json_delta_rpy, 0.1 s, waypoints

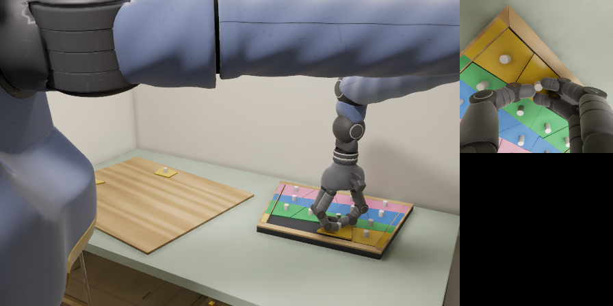R 547 -659 31, -3 3 -100, -33 94 4, 1, tips 0 -13 158, 15 16 160, -15 5 157. Base. Camera -517 -470 600, 94 8 -33, 8 -100 0

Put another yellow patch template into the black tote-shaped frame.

{"arm": {"position": {"x": 1.2, "y": -1.3, "z": -6.8}, "rotation": {"roll": 0.0, "pitch": 0.0, "yaw": -0.1}, "grip": 0.00, "thumb": {"thumb_x": 0.0, "thumb_y": 4.2, "thumb_z": -2.4}, "index": {"index_x": 0.0, "index_y": -6.3, "index_z": -2.5}, "middle": {"middle_x": 0.0, "middle_y": 0.2, "middle_z": 0.2}}, "base": {"forward": -0.1, "left": 0.0, "turn_left": -0.1}}
